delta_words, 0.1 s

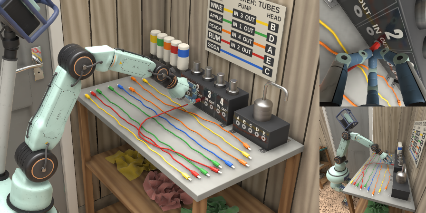R 149 911 1750, 60 68 42, 78 -36 -52, 3, tips 0 -10 146, 8 5 145, -8 5 146. Base. Camera 975, 1 48 88, 100 -1 0

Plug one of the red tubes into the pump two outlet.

R left 7 up 7 near 5 open 24t500488501i511506501m490506501 B500500500
